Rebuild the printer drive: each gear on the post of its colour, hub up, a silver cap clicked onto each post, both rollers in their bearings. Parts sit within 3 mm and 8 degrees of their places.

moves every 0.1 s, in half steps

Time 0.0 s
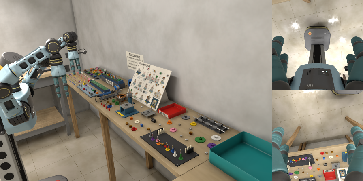C520 R401589516500600500465500594112t519434631i519566631m481566631r481434631e337571497 L392593622500600500535500406112t519566631i519434631m481434631r481566631e329575647

R496498502 L496500502
R496496502 L496496502
R496488502e502490500 L496490502e502492498
R498478502e502478500 L496478502e502480498
R498466502e502466500 L496466500e500466500
R496454502e502456500 L496454500e502456498
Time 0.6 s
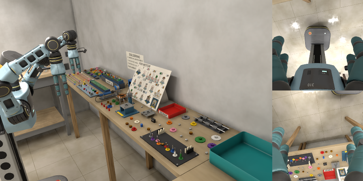C520 R401586516500600500465500594112t519434631i519566631m481566631r481434631e337569497 L391590622500600500535500406112t519566631i519434631m481434631r481566631e329573647

R496442500e502448502 L496444502e504452494
R496432500e504442506 L498434502e501446478
R498432502e504440506 L498434502e500444480
R498438502e504442504 L498438502e500444490
R498444502e502444500 L496442500e502446498
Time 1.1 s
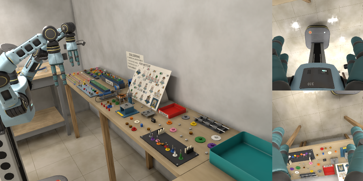C520 R401575516500600500465500594112t519434631i519566631m481566631r481434631e337557498 L392579622500600500534500406112t519566631i519434631m481434631r481566631e329561645

R496444502e500444500 L496444502e502446502
R496442502e500444500 L496444502e502446500
R496442502e502444502 L496442502e502446498
R496440500e502444502 L496442502e500446494
R498444500e502446500 L496444500e502446498
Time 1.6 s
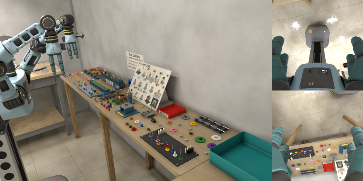C520 R401562516500600500465500594112t519434631i519566631m481566631r481434631e337545498 L391566622500600500534500406112t519566631i519434631m481434631r481566631e329550645

R498444500e502444500 L496444502e502446500
R496444502e502444500 L496444502e502446500
R496442502e502444502 L496444502e502446498
R496442502e502444502 L496444502e502446496
R496442502e502446500 L496444502e502448498
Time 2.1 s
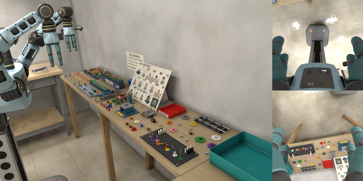C520 R401550516500600500465500594112t519434631i519566631m481566631r481434631e337534498 L391554622500600500534500406112t519566631i519434631m481434631r481566631e329538644

R496444502e502446500 L496446502e504448502
R496444502e502446500 L496446502e502448500
R496446502e502446500 L496446502e502448500
R496446502e502446500 L496446502e502448500
R496446502e502446500 L496446502e504448500
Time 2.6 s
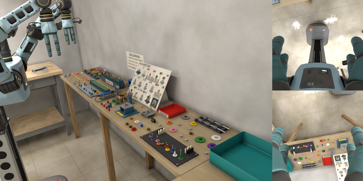C520 R401540516500600500465500594112t519434631i519566631m481566631r481434631e337522498 L392544622500600500535500406112t519566631i519434631m481434631r481566631e329527645

R496448502e502446498 L496448502e504450504
R498452502e500448496 L496454502e504450514
R498462502e500456494 L496464502e502454516
R498474502e500470496 L496474502e502468510
R496486502
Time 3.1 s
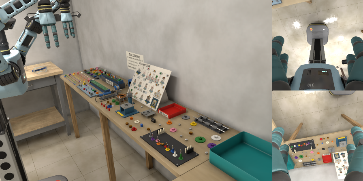C520 R401530516500600500465500594112t519434631i519566631m481566631r481434631e337513497 L392534622500600500535500406112t519566631i519434631m481434631r481566631e329516647

hold
hold
hold
hold
B501499500
B503496500
